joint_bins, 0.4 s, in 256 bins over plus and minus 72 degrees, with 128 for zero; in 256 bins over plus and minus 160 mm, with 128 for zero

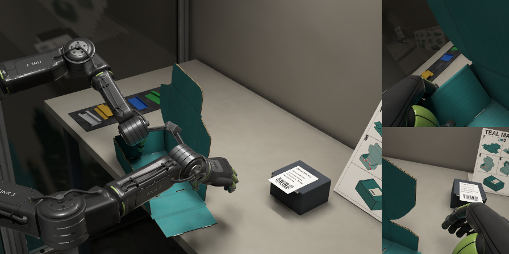R joints 93 39 -91 72 104 -44 23, 646 -136 113, -5 47 -88, 97 23 7, 58, tips 15 10 125, 21 83 125, 4 83 125, -13 84 122, -27 85 109. L joints 103 12 -120 85 81 -115 158, 503 192 36, 7 32 -95, 1 -95 -32, 17, tips 16 -35 122, 21 -68 125, 4 -65 124, -12 -65 122, -28 -66 109. Torso joints 293. Base. Camera 374 -1272 960, 17 85 -50, 98 -19 1

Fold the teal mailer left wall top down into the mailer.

128 128 128 127 129 128 127 153 128 128 128 128 128 128 128 128 128 128 128 128 128 128 128 128 128 128 128 128 128 128 1 129 124 126 128 132 127 128 131 128 128 129 128 128 128 128 128 128 128 128
